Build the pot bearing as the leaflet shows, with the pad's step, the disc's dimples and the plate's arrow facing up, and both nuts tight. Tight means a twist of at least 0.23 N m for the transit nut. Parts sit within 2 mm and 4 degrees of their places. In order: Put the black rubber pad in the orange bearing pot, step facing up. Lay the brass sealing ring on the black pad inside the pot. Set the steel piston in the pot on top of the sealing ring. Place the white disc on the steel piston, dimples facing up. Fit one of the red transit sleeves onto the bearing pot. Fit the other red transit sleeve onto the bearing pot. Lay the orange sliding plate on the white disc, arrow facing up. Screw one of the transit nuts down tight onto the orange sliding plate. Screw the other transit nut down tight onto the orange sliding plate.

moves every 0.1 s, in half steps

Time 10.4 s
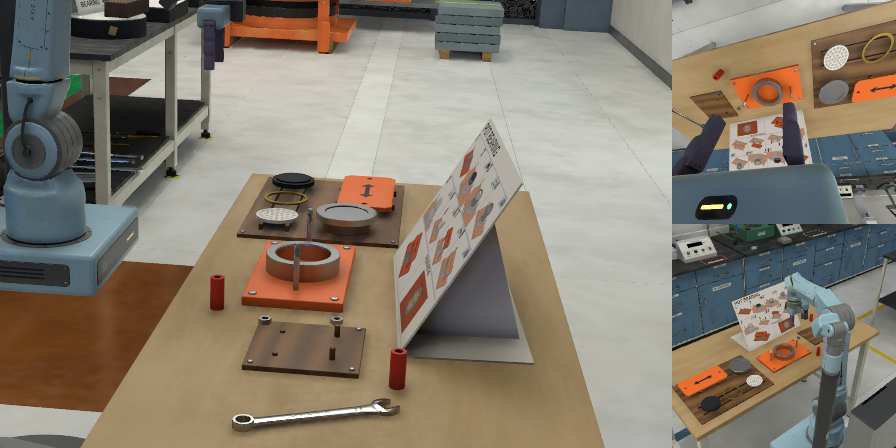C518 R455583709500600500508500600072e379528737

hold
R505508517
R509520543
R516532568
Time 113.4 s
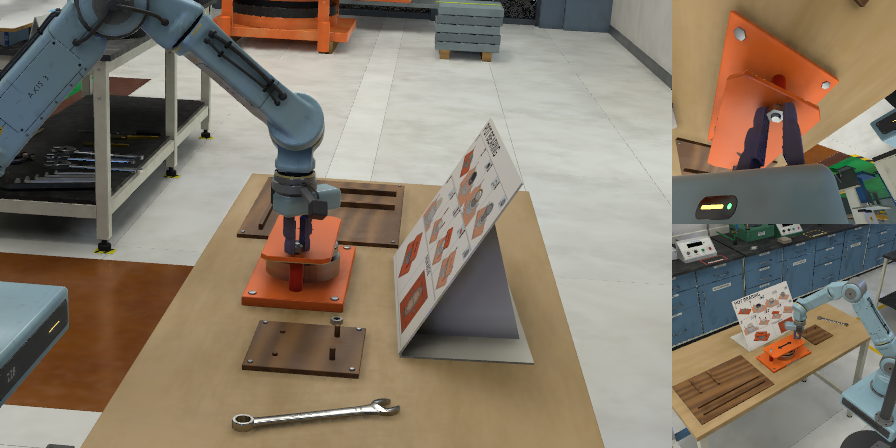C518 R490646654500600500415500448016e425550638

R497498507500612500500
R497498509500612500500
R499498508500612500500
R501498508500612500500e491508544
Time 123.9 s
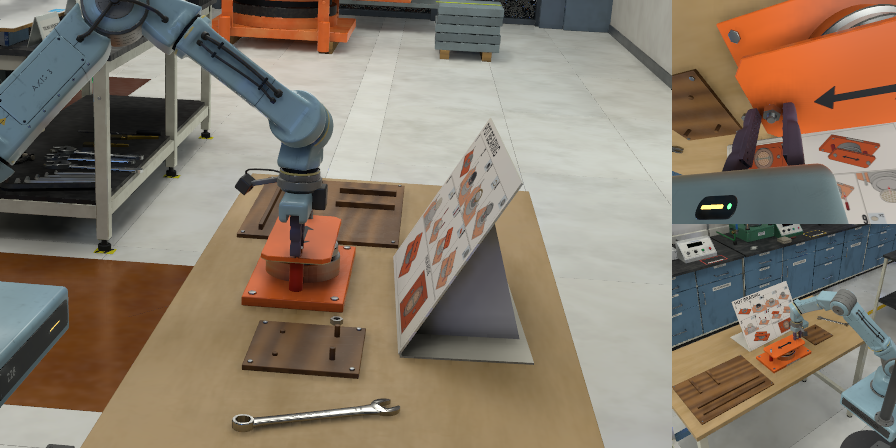C518 R492647658500600500499500600027e422557663

R489500496500390502500
R489500496500390502500
R489500494500392500500
R490500491500390500500
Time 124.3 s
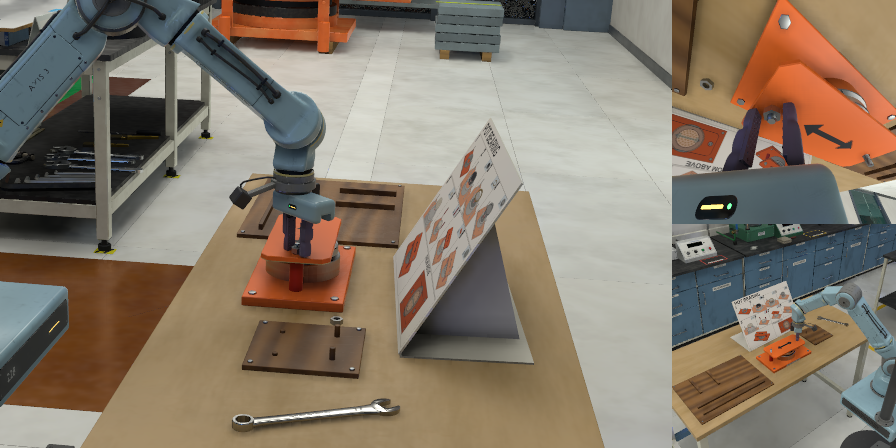C518 R490647657500600500432500574027e422552653

R494500491500390500500e502490463
R496500489500392500500e504492467
R498500488500390500500
R500500486500388500500
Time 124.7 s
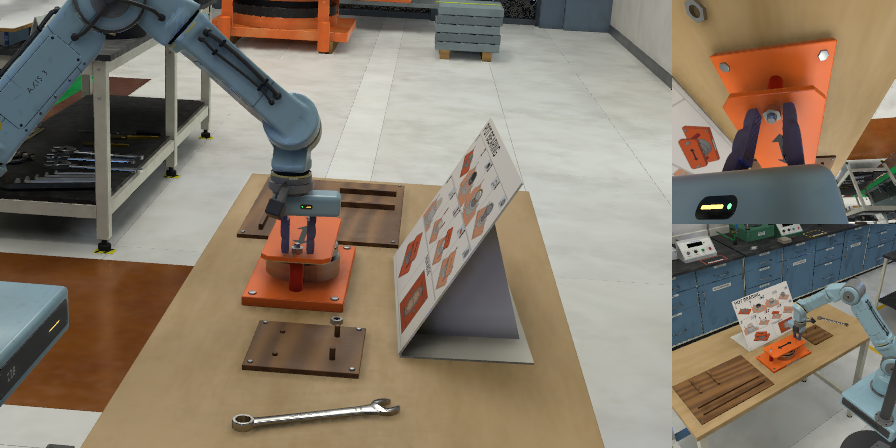C518 R489647655500600500401500488027e423550645

R502502489500388500500
R507500491500394500500
R507500495500424500500
R506500501500458500500
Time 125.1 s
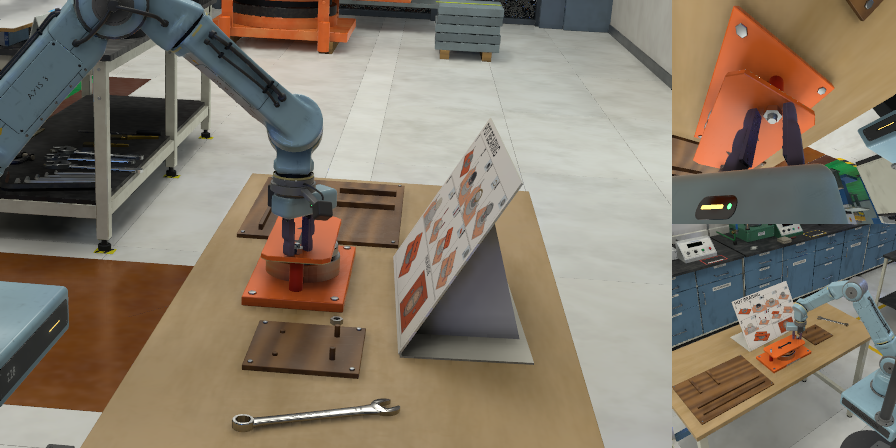C518 R490647653500600500431500428027e426550636

R505500503500480500500
hold
hold
R500500500500506500473
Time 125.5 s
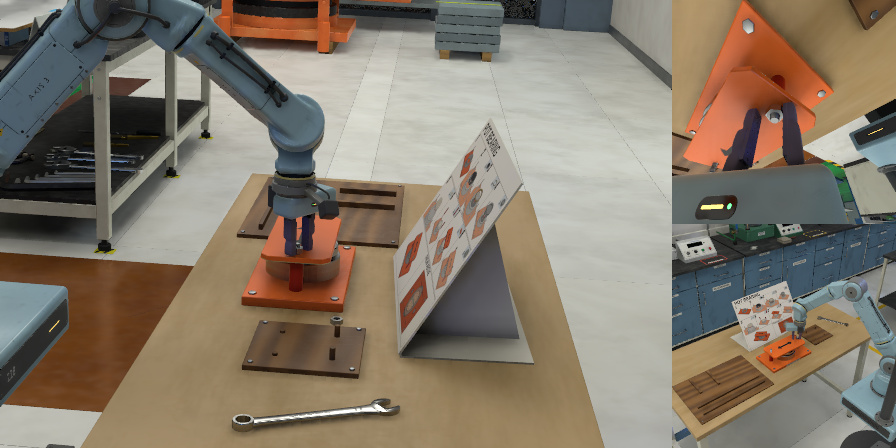C518 R491647654500600500434500425027e426551636

R500500502500520500500
R499500504500558500500e494500525
R497500509500594500500
R497500509500610500500
